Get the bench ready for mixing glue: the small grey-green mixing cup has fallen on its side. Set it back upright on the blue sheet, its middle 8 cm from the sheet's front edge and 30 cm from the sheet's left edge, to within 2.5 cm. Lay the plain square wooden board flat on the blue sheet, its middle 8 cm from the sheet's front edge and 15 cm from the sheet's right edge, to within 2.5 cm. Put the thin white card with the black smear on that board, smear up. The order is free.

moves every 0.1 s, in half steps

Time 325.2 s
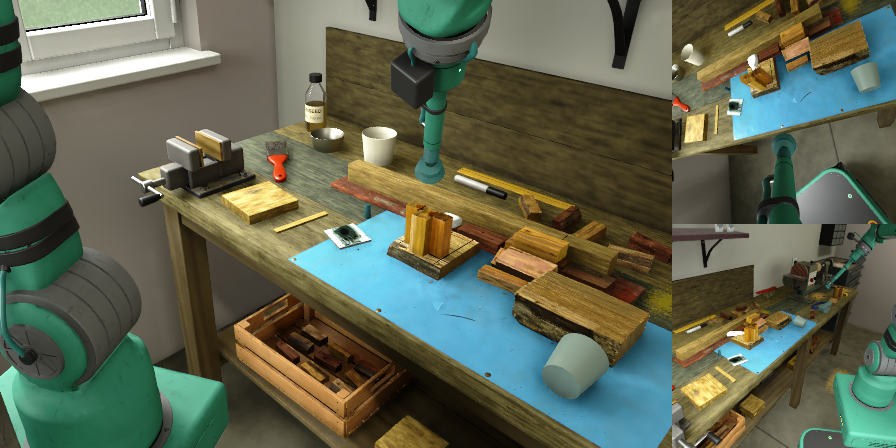C530 R527569399509582556566537434040e426504377

hold
R506506502
R514516502496502499500
R524530503492504500500
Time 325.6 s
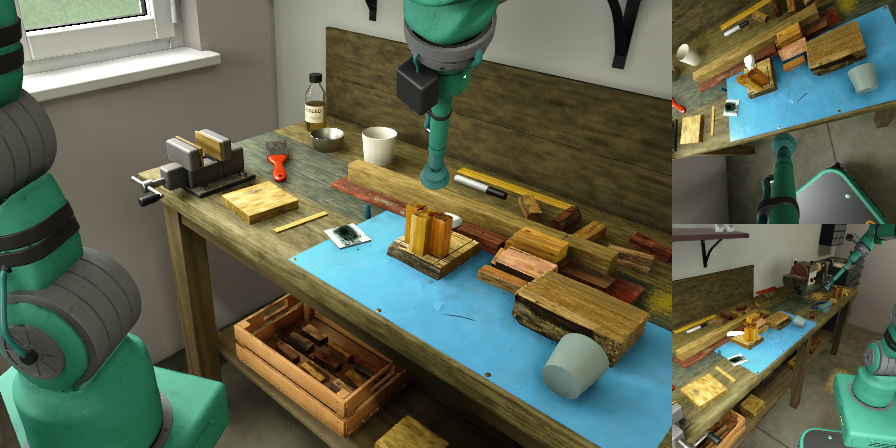C530 R530571399510583554565535433040e427505377

R532542504489508501500
R544556505485510500500
R556568507484510497500
R567580506482512497500
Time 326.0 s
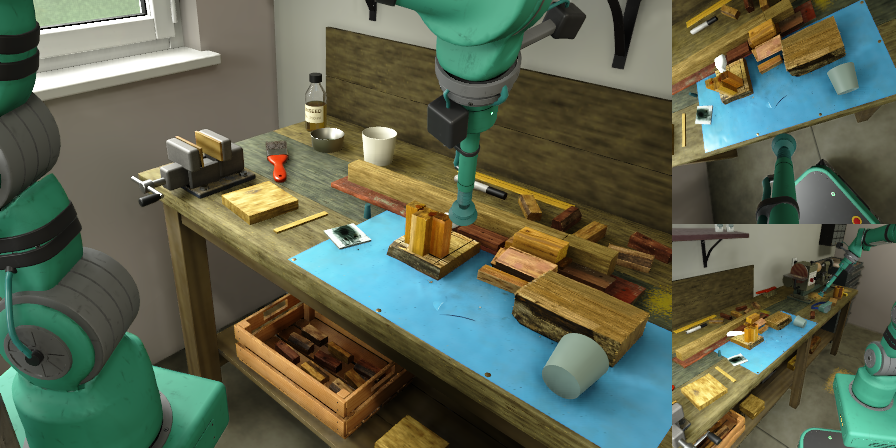C530 R540585400513589544560528425040e434505376

R574590506483512495500
R577596507485512495500
R579598507485512495500
R579594507483512495500
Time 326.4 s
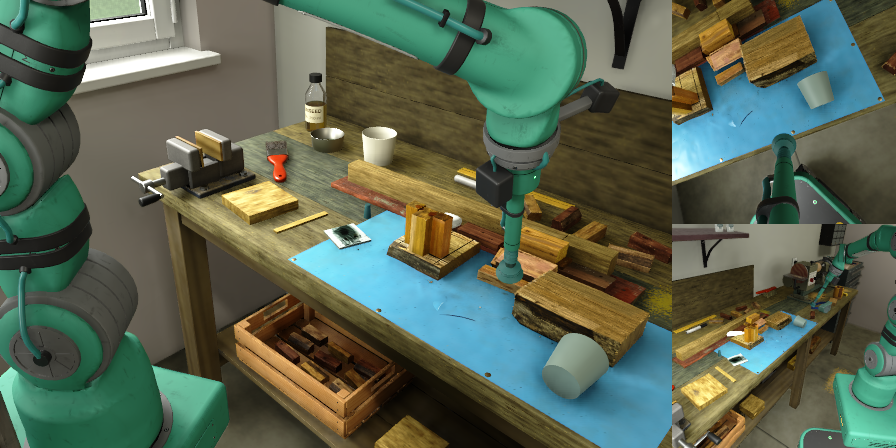C530 R558606402518593531554517418040e449508376

R579586507483512493500
R575572508483512493500
R565554507483514493500
R552536507485512493500
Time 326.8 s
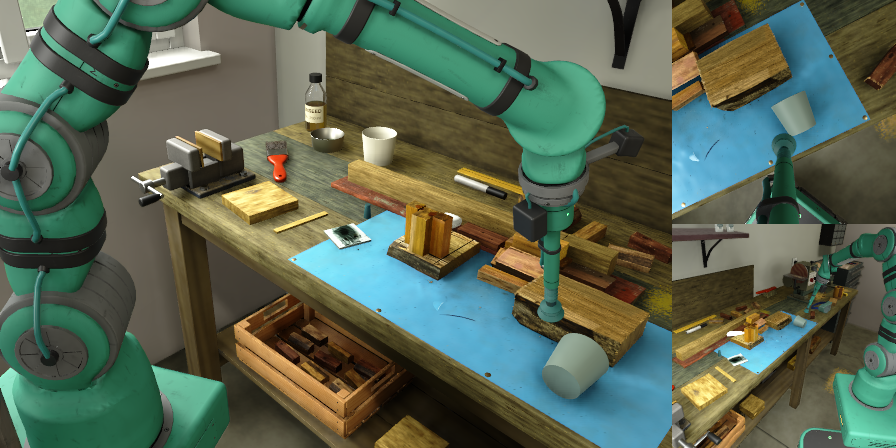C530 R573621403523596517547505412040e465513380

R541522504486510492500
R530512503490508493500
R522506503493506496500
R512502502
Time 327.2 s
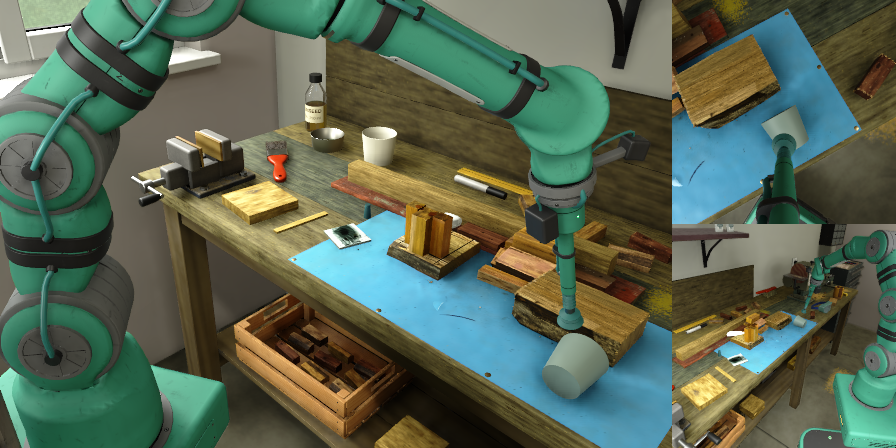C530 R579624404527596509542497409040e470516382

R504500501
hold
hold
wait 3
R498496499
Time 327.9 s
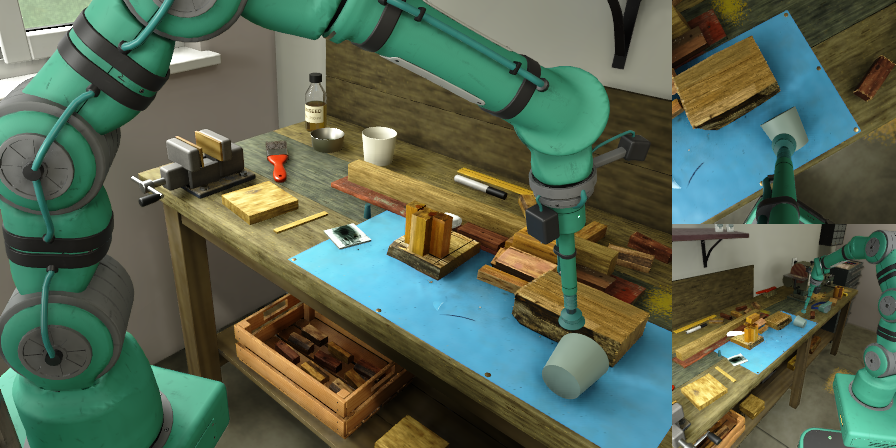C530 R580624404527596509542497409040e470516383

hold
hold
hold
R504512501500502500460
R508526502
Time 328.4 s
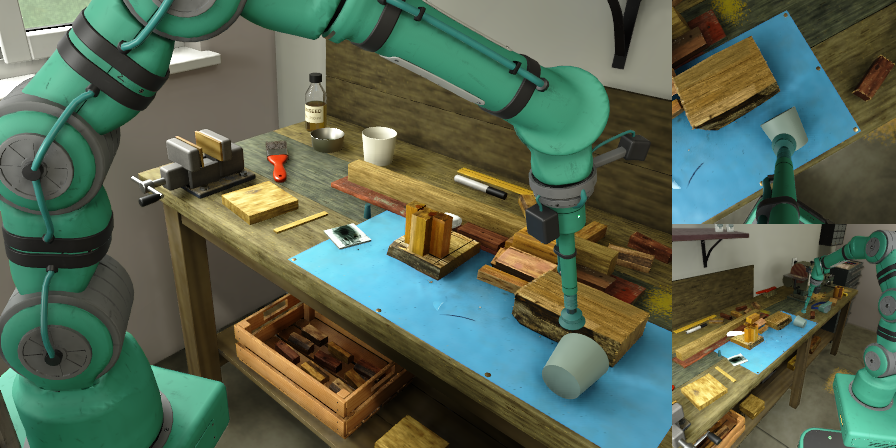C530 R580625404527596509542497409040e471516383

R511540505
R513548506
R511546505
R510530503
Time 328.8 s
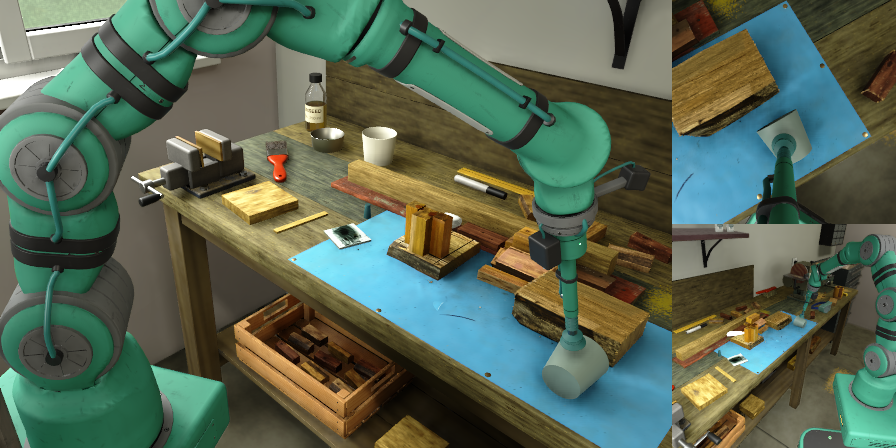C530 R582635405527596509542497409000e476520384

R506518502
R504510501
hold
hold
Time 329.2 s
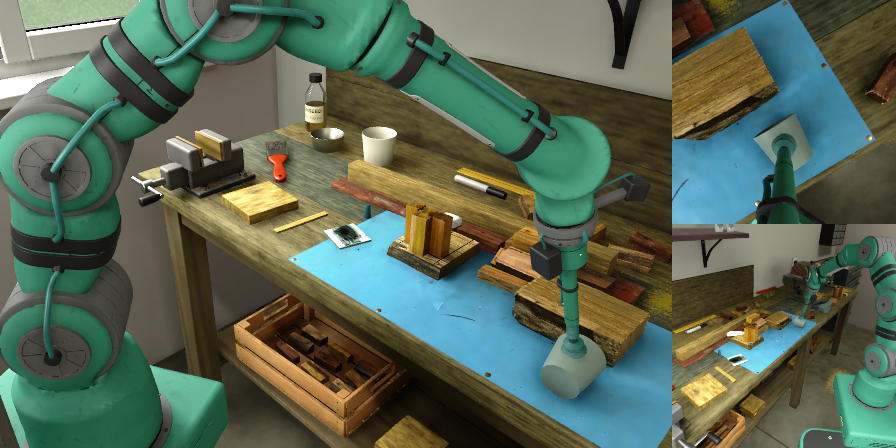C530 R583638405527596509542497409000e478521384

R499492502
R499480502
R502464501
R502456501
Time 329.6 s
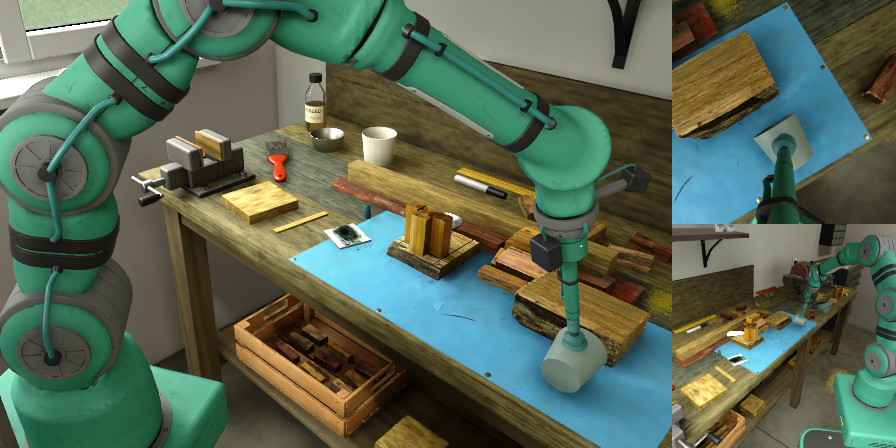C530 R583635405527596509542497409000e476520384

R502454501
R501462502
R501480502
hold
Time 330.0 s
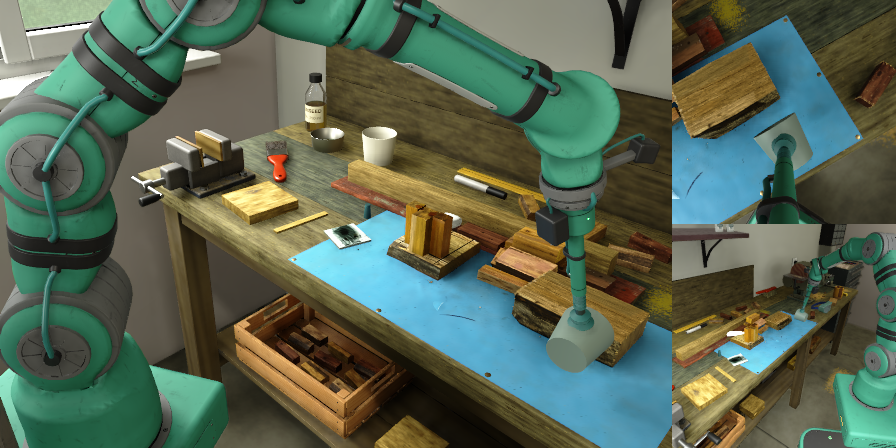C530 R583626405527596509542497409000e474518383

R502500501
hold
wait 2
R503502503
hold
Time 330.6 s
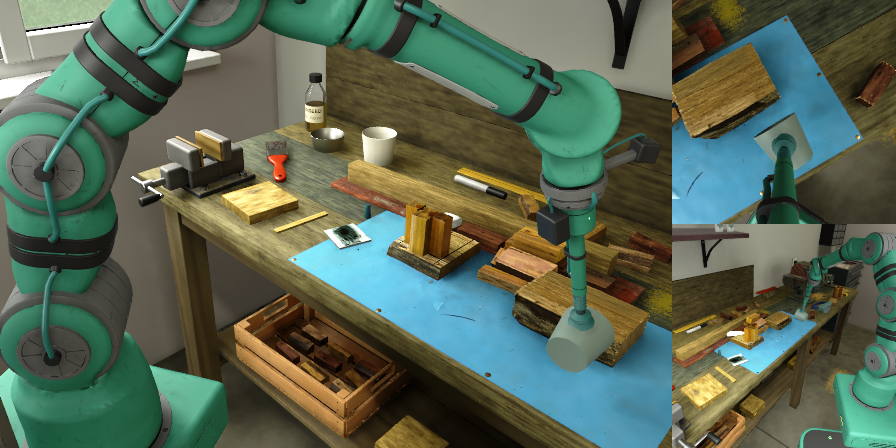C530 R583626405527596509542497409000e474518383

R503502503
hold
hold
R502500501
R496498505502498499500
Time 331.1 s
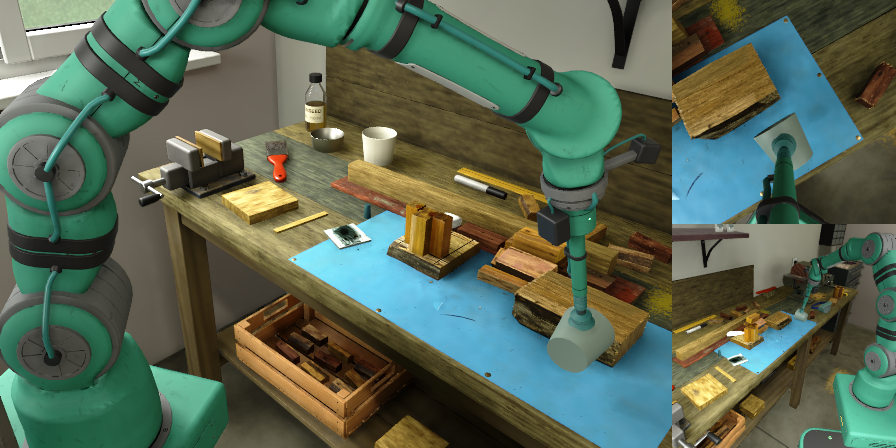C530 R583626405527596510542497409000e474518384

R488492513508494500500
R475490522518488501500
R466492529531482501500
R463494533538478499500
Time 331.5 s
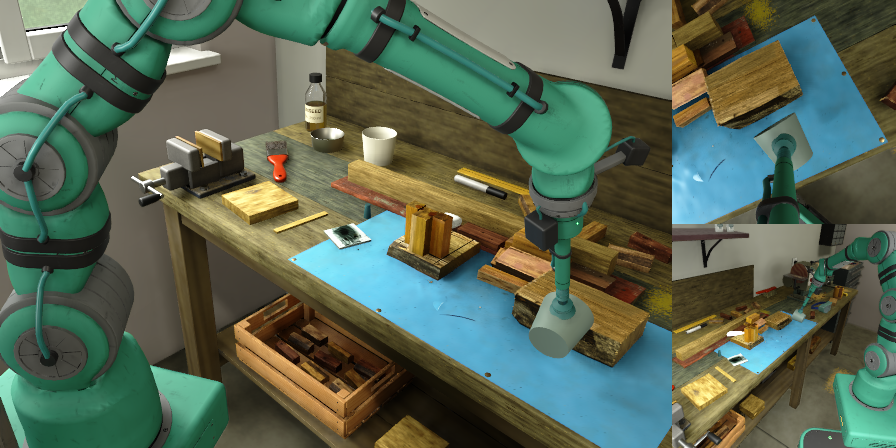C530 R577624410526592529551512415000e470516381

R465500531540476498500
R467502532541476496500
R467504532542478494500
R465504531542478492500
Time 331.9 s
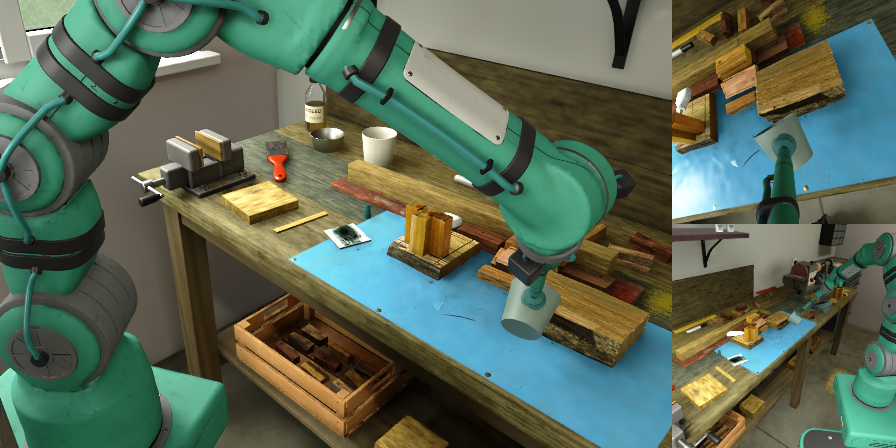C530 R569625417522578559565533432000e469517376

R465504531545478491500
R465508533545478489500
R464508535546480485500
R462508535549482484500
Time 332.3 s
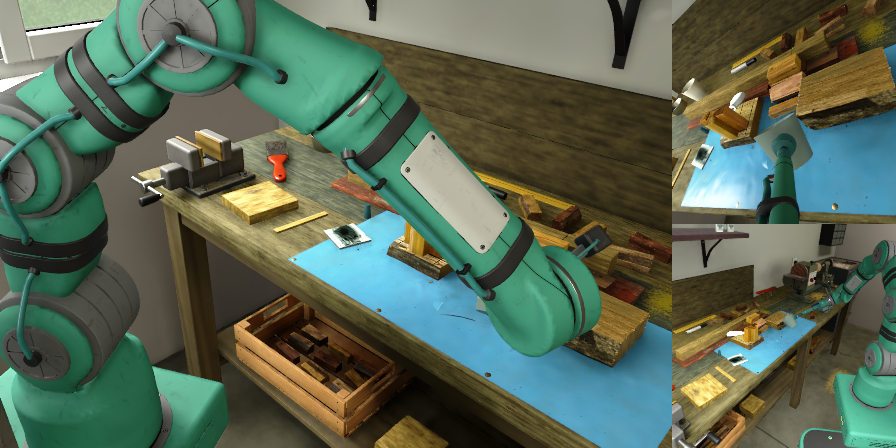C530 R561626424517551584578546457000e475523370

R460512534549482484500
R462516535551484482500
R462518535553488478500
R461524532551490478500
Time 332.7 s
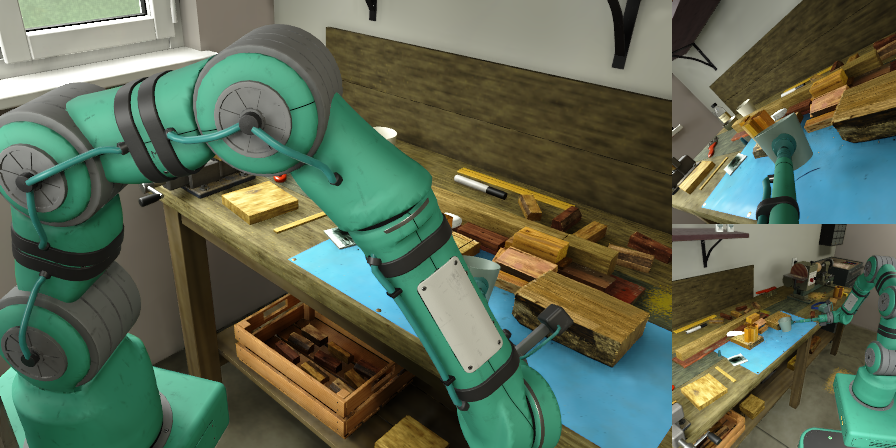C530 R553630431511513598588545484000e489538366

R463530531548492479500
R468538528538496484500
R475544522526500491500
R481542513512500495500
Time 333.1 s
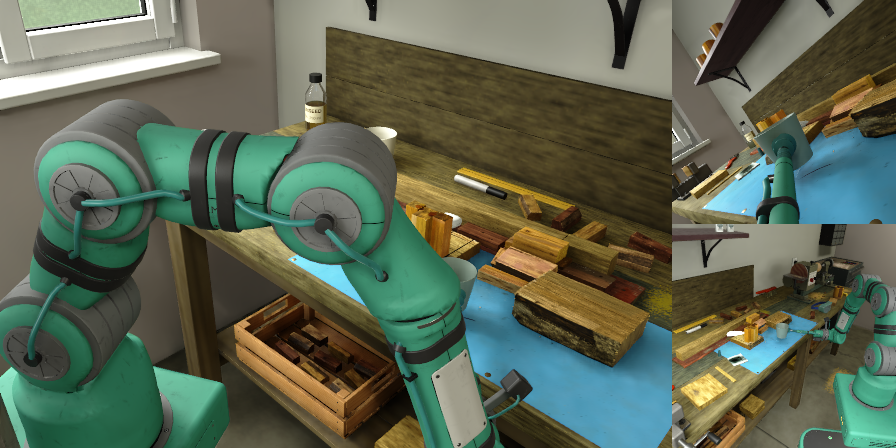C530 R547639436509487599592538497000e501559366

R491534508
R496522505
R497514503
R499508502
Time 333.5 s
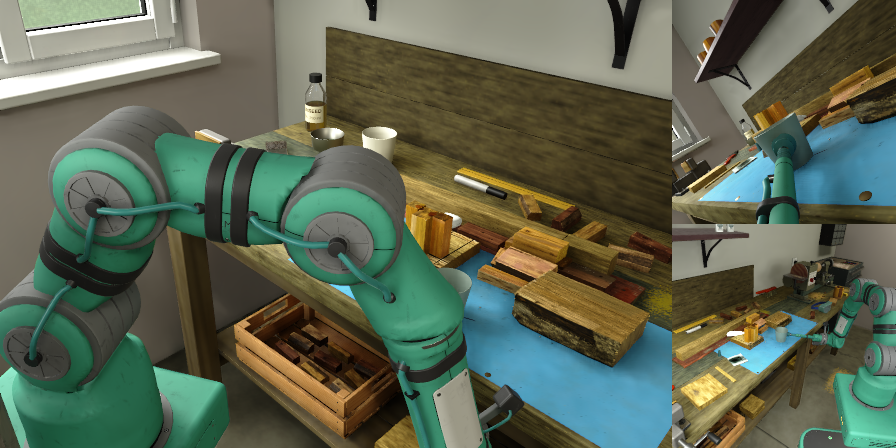C530 R547644436508487599592538497000e504564366

R499504502500500500530
hold
hold
R497502503
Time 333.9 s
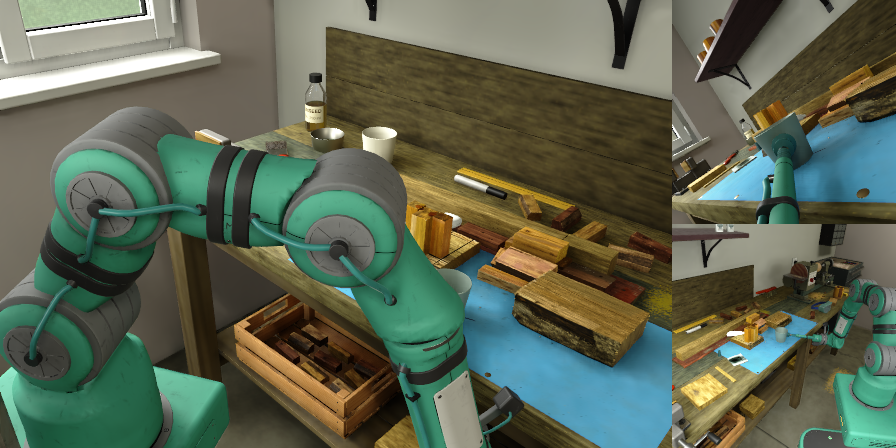C530 R547644436508487599593538497040e504565366

hold
R500498500
hold
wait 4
R496498499
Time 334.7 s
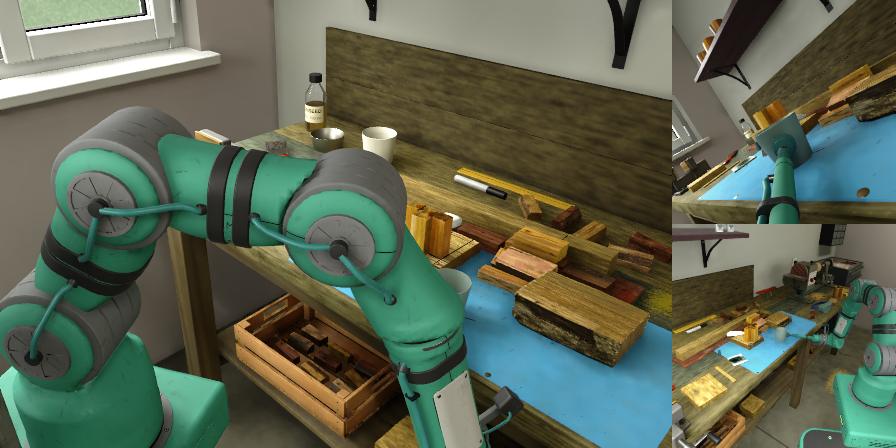C530 R547644436508487599592538497040e504565366

Re468508501
hold
Re474508503
R499498502
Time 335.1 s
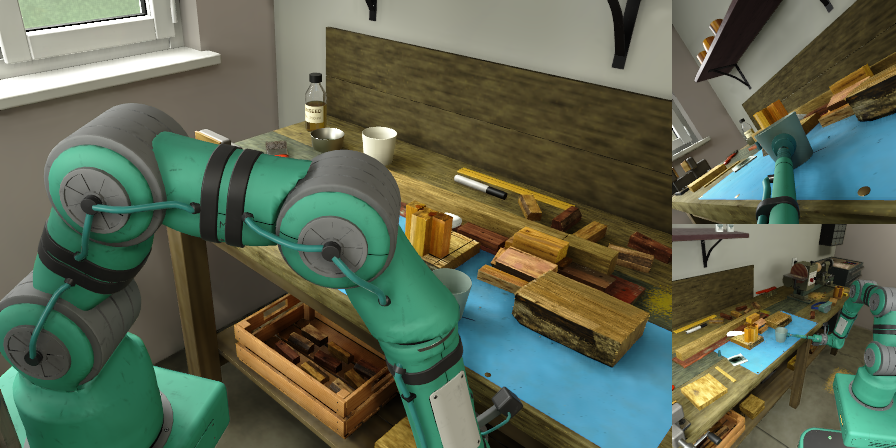C530 R546644436508487599592538497040e503566366

R498496499
R498496487
R497488476
R497472468
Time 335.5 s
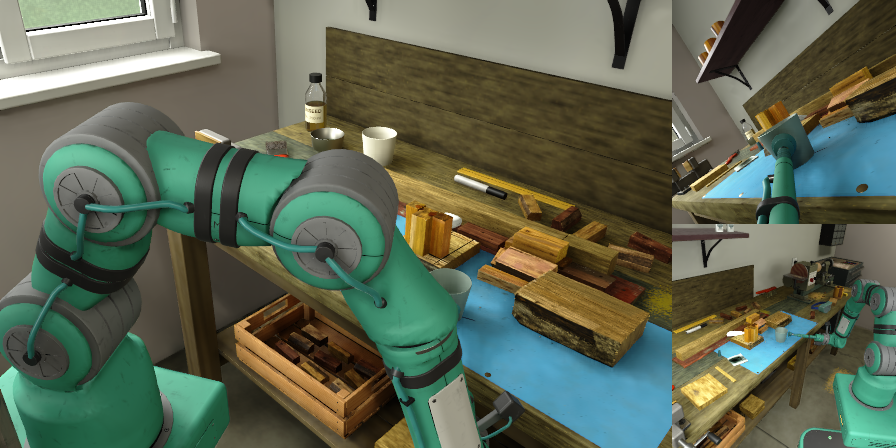C530 R546643434509487599592538497040e502565364

R495454467498500499500
R495434484492502498500
R489424503487502496500
R475438528481504492500
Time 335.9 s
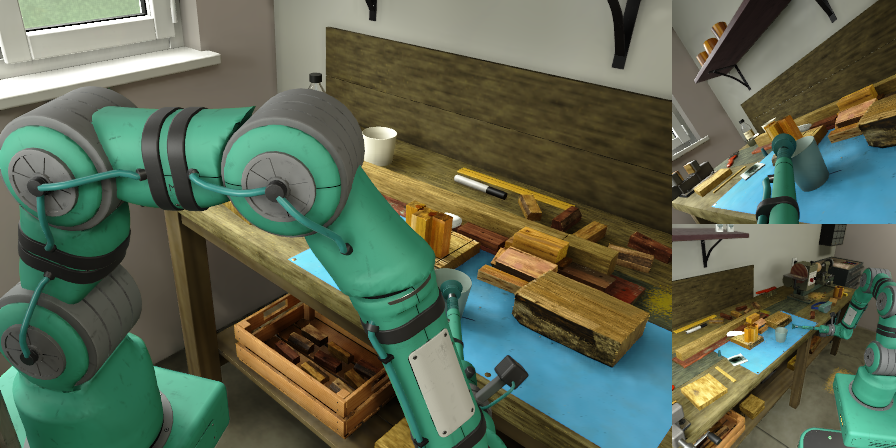C530 R544629430511494599593536492040e493551363

R463460547475506492500
R456472556473506492500
R450480560471504493500
R447490565468502495500
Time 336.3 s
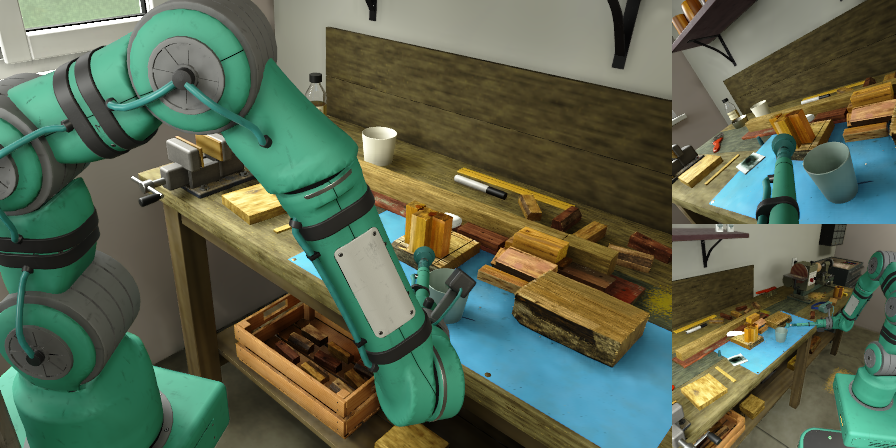C530 R534623443515515598594527481040e475532371

R443496570468500495500
R440498574465498498500
R437498575465496500500
R440498574468494503500
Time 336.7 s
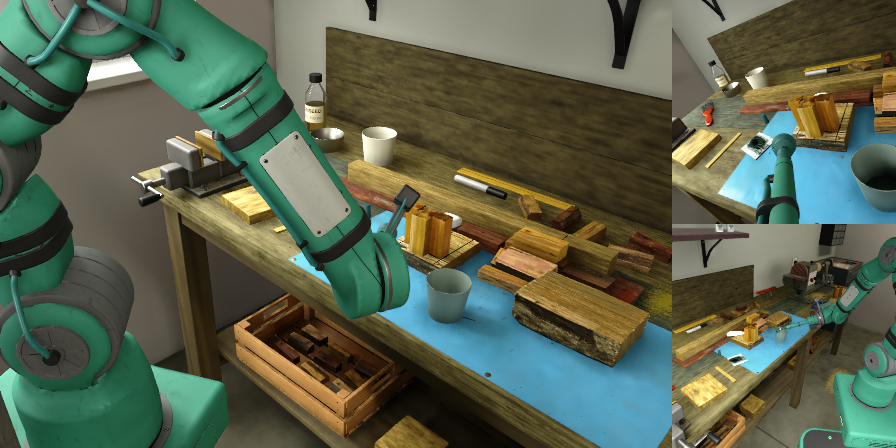C530 R521623460515539591595520476040e453519379

R442500572469492507500
R439500576472490510500
R433500582478488512500
R430500587483486514500
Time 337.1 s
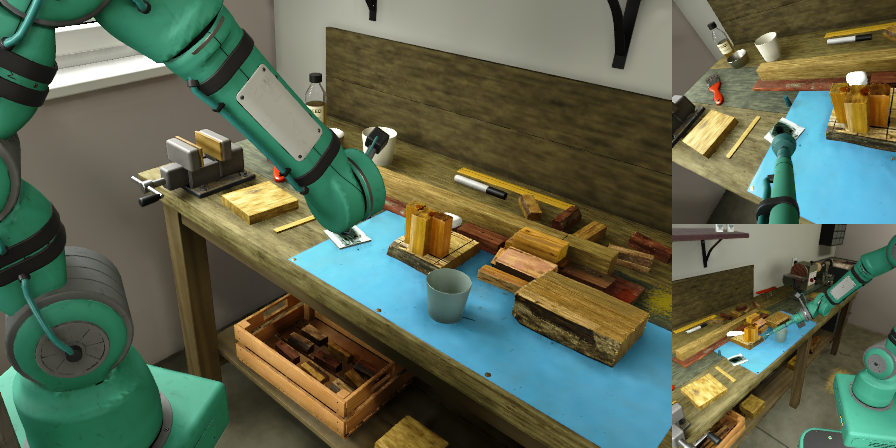C530 R509623475506555583595522478040e442513382

R431498590490484514500
R432500586488484513500
R436500581482486511500
R439498576477488508500
